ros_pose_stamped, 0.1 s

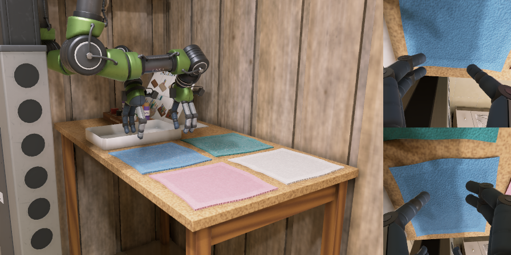R 346 -214 895, 0 -1 -100, -17 -99 1, 54, tips 0 -35 145, 12 36 147, -12 36 147. L 192 -156 894, 0 2 -100, -22 -98 -2, 62, tips 0 39 145, 12 -40 146, -12 -40 146. Base. Camera -479 -1083 1167, 69 69 -22, 71 -71 1
right_pose: {position: {x: 0.3459, y: -0.2138, z: 0.8952}, orientation: {x: 0.996, y: -0.085, z: 0.001, w: 0.007}}
right_gripper: {position: 0.0543}
right_thumb: {thumb_x: 0.0000, thumb_y: -0.0353, thumb_z: 0.1454}
right_index: {index_x: 0.0115, index_y: 0.0361, index_z: 0.1467}
right_middle: {middle_x: -0.0115, middle_y: 0.0361, middle_z: 0.1467}
left_pose: {position: {x: 0.1918, y: -0.1558, z: 0.8938}, orientation: {x: -0.994, y: 0.109, z: 0.002, w: 0.008}}
left_gripper: {position: 0.0618}
left_thumb: {thumb_x: 0.0000, thumb_y: 0.0393, thumb_z: 0.1454}
left_index: {index_x: 0.0115, index_y: -0.0395, index_z: 0.1462}
left_middle: {middle_x: -0.0115, middle_y: -0.0397, middle_z: 0.1464}
base: {forward: 0.0000, left: 0.0000, turn_left: 0.000}

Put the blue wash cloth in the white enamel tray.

right_pose: {position: {x: 0.3402, y: -0.2100, z: 0.8707}, orientation: {x: 0.996, y: -0.090, z: 0.000, w: 0.006}}
right_gripper: {position: 0.0479}
right_thumb: {thumb_x: 0.0000, thumb_y: -0.0331, thumb_z: 0.1452}
right_index: {index_x: 0.0115, index_y: 0.0334, index_z: 0.1465}
right_middle: {middle_x: -0.0115, middle_y: 0.0334, middle_z: 0.1465}
left_pose: {position: {x: 0.1890, y: -0.1727, z: 0.8693}, orientation: {x: -0.996, y: 0.094, z: -0.001, w: 0.005}}
left_gripper: {position: 0.0528}
left_thumb: {thumb_x: 0.0000, thumb_y: 0.0343, thumb_z: 0.1454}
left_index: {index_x: 0.0115, index_y: -0.0345, index_z: 0.1462}
left_middle: {middle_x: -0.0115, middle_y: -0.0346, middle_z: 0.1464}
base: {forward: 0.0001, left: -0.0001, turn_left: 0.000}
